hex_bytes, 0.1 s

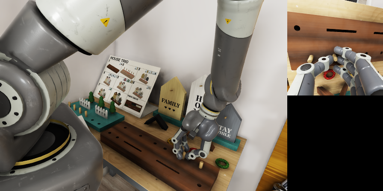R 187 424 528, -20 97 12, -77 -24 59, 7, tips 0 -16 176, 30 5 176, 0 14 179, -30 5 176. Base. Camera 492, 3 38 93, 100 -8 0

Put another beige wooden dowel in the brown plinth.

800800800800800800F258007E480980081B80080082280880081B800800800800
